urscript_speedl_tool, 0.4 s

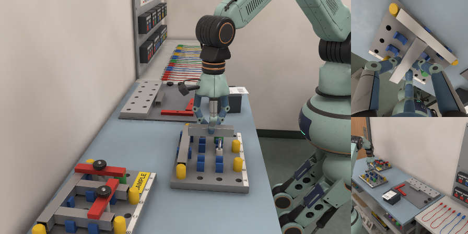R 94 389 814, -1 100 -2, -1 2 100, 23, tips 0 -28 147, 10 8 146, -15 8 145. Base. Camera 1370, 0 41 91, 100 0 0

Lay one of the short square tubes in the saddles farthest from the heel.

speedl(in_tool([-0.002, -0.086, 0.066, 0.00, -0.01, 0.23]), a=5)
rq_move(242)
set_thumb([0.000, 0.000, 0.000])
set_index([0.000, 0.000, 0.000])
set_middle([0.000, 0.000, 0.000])
set_base([0.000, 0.000, 0.000])
